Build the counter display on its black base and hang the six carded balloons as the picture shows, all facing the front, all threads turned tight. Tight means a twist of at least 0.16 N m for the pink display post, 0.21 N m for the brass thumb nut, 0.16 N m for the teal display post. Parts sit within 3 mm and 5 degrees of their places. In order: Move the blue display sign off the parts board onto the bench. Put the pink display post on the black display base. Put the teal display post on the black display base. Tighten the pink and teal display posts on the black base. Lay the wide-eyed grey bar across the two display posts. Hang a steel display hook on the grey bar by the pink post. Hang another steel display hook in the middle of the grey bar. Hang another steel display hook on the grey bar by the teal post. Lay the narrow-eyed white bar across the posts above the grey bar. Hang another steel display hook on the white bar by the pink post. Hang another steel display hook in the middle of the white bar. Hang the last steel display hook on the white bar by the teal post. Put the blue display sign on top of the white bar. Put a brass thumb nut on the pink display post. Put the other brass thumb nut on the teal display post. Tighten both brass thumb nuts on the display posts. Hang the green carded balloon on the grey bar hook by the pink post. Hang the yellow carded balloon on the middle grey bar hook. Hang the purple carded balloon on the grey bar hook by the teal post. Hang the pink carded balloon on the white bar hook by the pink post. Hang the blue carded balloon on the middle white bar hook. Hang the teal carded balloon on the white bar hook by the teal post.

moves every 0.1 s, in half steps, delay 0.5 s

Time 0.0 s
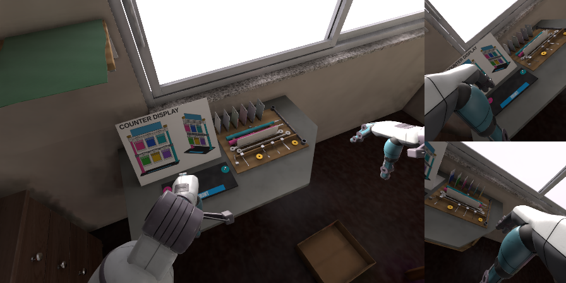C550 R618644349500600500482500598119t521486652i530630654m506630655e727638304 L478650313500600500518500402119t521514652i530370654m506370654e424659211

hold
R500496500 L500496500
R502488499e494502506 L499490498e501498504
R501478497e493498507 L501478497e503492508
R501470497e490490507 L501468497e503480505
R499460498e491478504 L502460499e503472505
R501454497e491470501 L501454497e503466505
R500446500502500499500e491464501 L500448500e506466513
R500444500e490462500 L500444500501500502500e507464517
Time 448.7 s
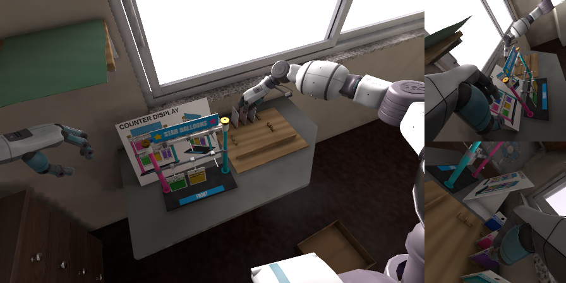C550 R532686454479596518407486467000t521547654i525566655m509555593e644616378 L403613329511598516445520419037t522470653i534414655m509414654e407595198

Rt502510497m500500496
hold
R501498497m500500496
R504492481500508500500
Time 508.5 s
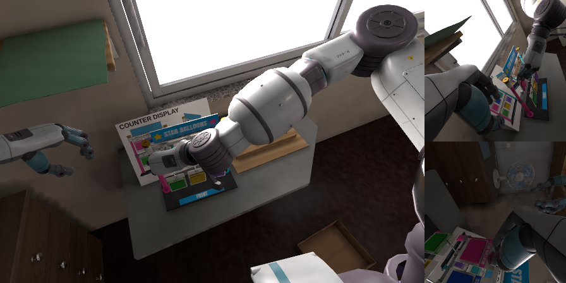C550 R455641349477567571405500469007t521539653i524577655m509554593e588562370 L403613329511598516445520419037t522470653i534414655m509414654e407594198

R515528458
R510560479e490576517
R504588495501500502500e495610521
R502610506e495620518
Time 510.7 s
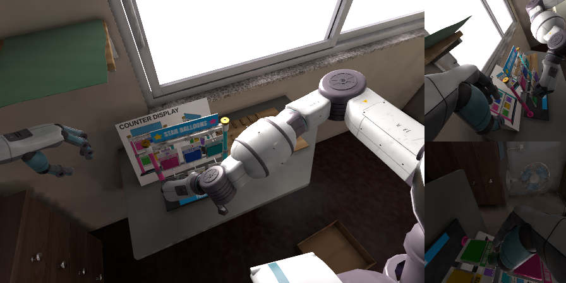C550 R457674347474566571406500466007t521539653i524577655m509554593e589603376 L403613329511598516445520419037t522470653i534414655m509414654e407595198

R500500500
hold
hold
hold
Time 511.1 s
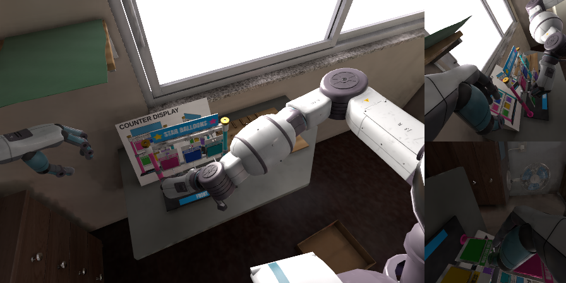C550 R456674349474566570406500465007t521539653i524577655m509554593e590604376 L403613329511598516445520419037t522470653i534414655m509414654e407595198

hold
hold
R499500503
R498500504500502500500
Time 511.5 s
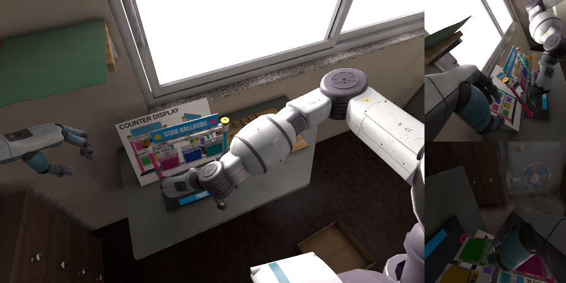C550 R456674349474566570406500465007t521539653i524577655m509554593e590604376 L403613329511598516445520419037t522470653i534414655m509414654e407595198

R496500505500504500500
R495500503500506500500
R496500505
R498500504500504500500
hold
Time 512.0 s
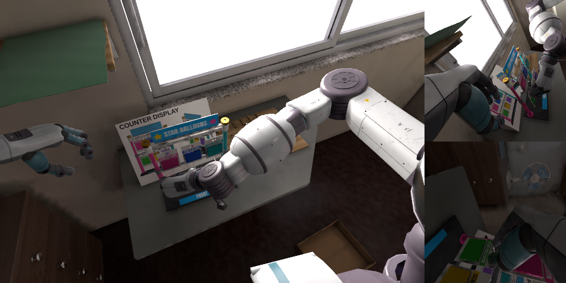C550 R456674349474566570406500465007t521539653i524577655m509554593e590604376 L403613329511598516445520419037t522470653i534414655m509414654e407595198

hold
hold
R508500480e496498498
R515500461e493500497
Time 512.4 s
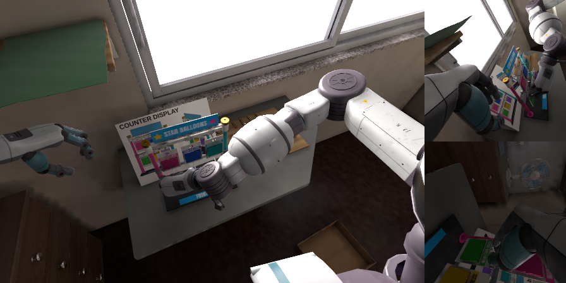C550 R455674350476566571405500468007t521539653i524577655m509554593e588604376 L403613329511598516445520419037t522470653i534414655m509414654e407595198

R524500453e496504498
R533502463e509506503
R560500493e545498513
R589502522e586490524
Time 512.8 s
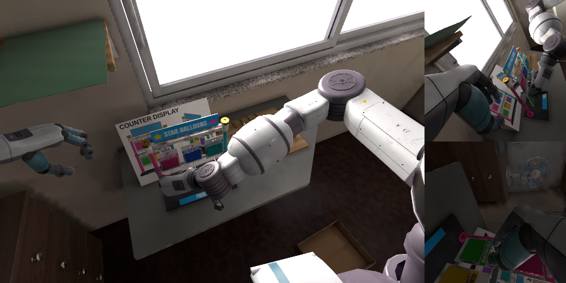C550 R455674349477566571405500469007t521539653i524577655m509554593e588604376 L403613329511598516445520419037t522470653i534414655m509414654e407595198

R607500541e611488524
R608500543e618488522
R606500542e618488514
R602502540e617488508
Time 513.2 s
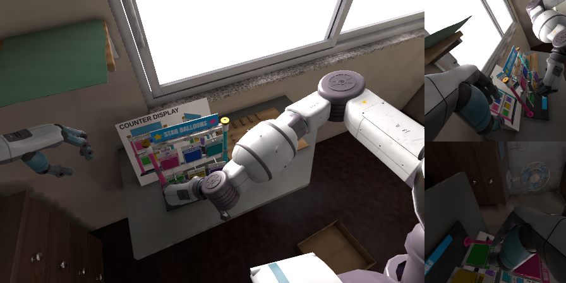C550 R463674342477566571405500469007t521539653i524577655m509554593e591605376 L403613329511598516445520419037t522470653i534414655m509414654e407594198

R580500540e599486503
R556502540e572488500
R526502531e538490499
R505502518
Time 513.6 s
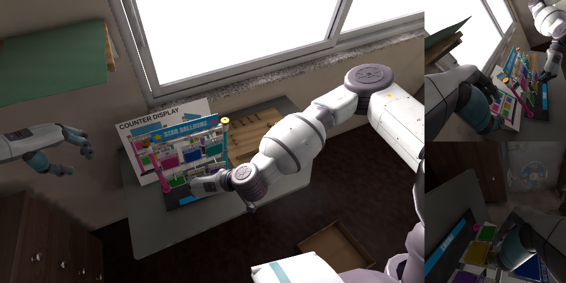C550 R485674351477566571405500469007t521539653i524577655m509554593e615603381 L403613330511598516444520419037t522470653i534414655m509414654e407594198

hold
hold
hold
hold
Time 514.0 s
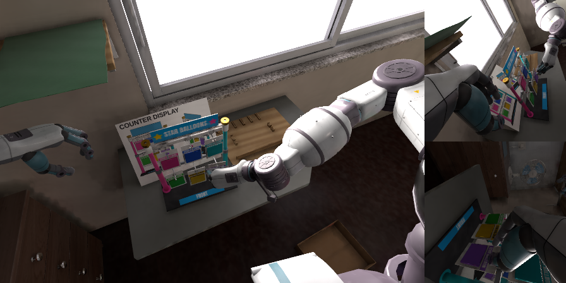C550 R497674358477566571405500469007t521539653i524577655m509554593e631601381 L403613329511598516445520419037t522470653i534414655m509414654e407595198

R501498504498494501500
R501498509498488501500
R499498513500488500500
R499498513500492500500
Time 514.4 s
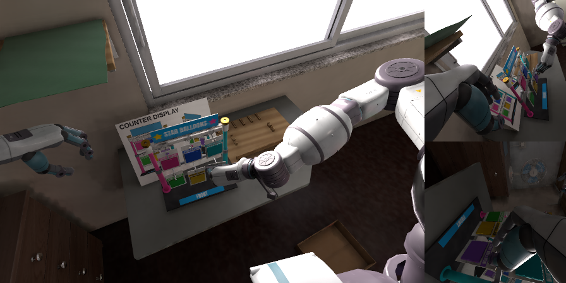C550 R497674359477566571405500469007t521539653i524577655m509554593e630601381 L403613329511598516445520419037t522470653i534414655m509414654e407594198

R496498512
R496500512
R495500511
R497500509
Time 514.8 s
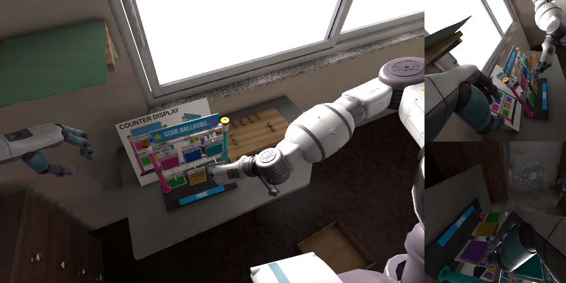C550 R497674360473566570407500464007t521539653i524577655m509554593e633599380 L403613329511598516445520419037t522470653i534414655m509414654e407594198

hold
R499500503
hold
hold
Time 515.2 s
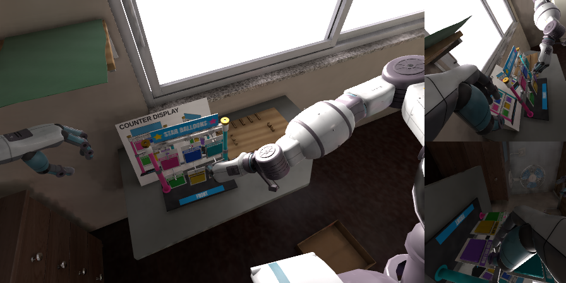C550 R496674362472567569407500462007t521539653i524577655m509554593e634598380 L403613329511598516445520419037t522470653i534414655m509414654e407594198

hold
R497500502500504500500
R495500503500508500500
R494502506500510500500
R496500505500510500500
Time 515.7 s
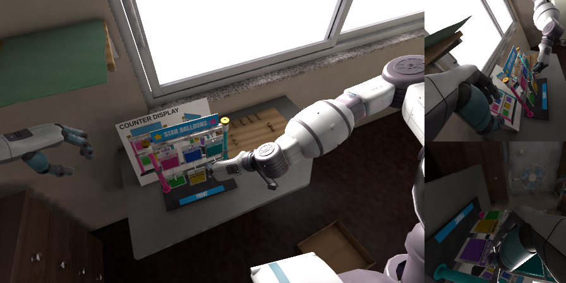C550 R496674363472567569407500462007t521539653i524577655m509554593e634598380 L403613329511598516445520419037t522470653i534414655m509414654e407594198

R498500504e488496501
Re493494500
hold
hold
hold
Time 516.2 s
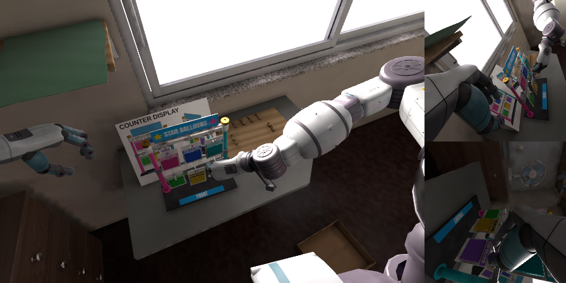C550 R495674364475567570406500467007t521539653i524577655m509554593e632600381 L403613329511598516445520419037t522470653i534414655m509414654e407594198

R501500497
R507500478
R513500458
R507500447
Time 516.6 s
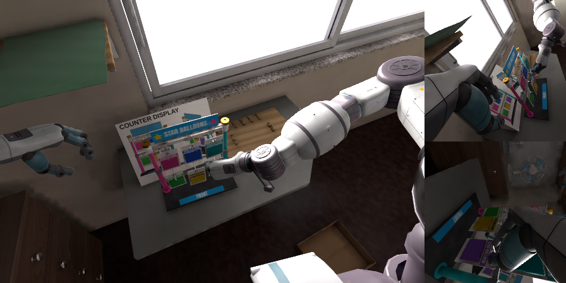C550 R495674365477567571405500469007t521539653i524577655m509554593e631599381 L403613329511598516445520419037t522470653i534414655m509414654e407594198

R490500449e462508501
R448500455e423504501
R413498464e395504498
R406500479e396504493
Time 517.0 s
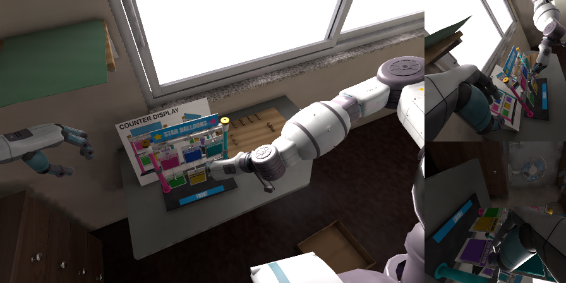C550 R496674362476567571405500469007t521539653i524577655m509554593e631600381 L403613329511598516445520419037t522470653i534414655m509414654e407594198

R423500494
R456496503500500500500
R486500507
hold
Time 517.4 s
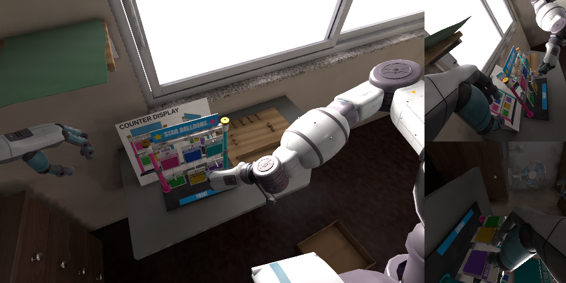C550 R490674352476567571405499469007t521539653i524577655m509554593e618602381 L404613329511598516444520419037t522470653i534414655m509414654e407594198

hold
hold
hold
hold
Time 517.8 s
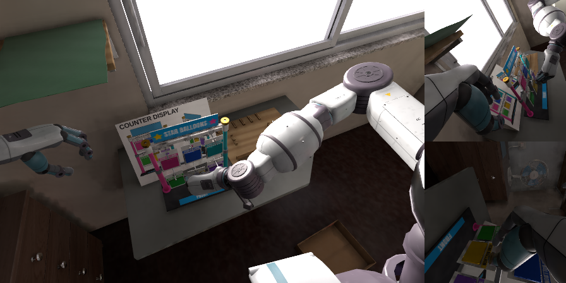C550 R476674350477567571405500469007t521539653i524577655m509554593e607602380 L403613329511598516445520419037t522470653i534414655m509414654e407594198

R498500508
R497502517
R495502518
R493502514
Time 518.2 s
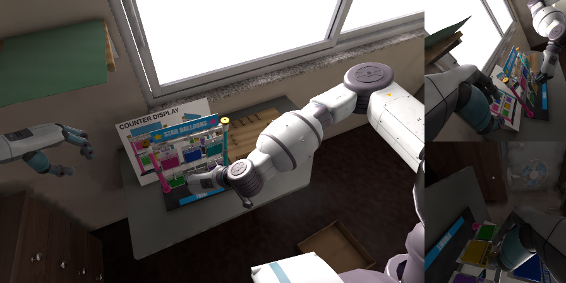C550 R477674351477567571405500469007t521539653i524577655m509554593e608602380 L403613329511598516445520419037t522470653i534414655m509414654e407594198

R495500513
R496500512
R498500508501500502500
R499500503
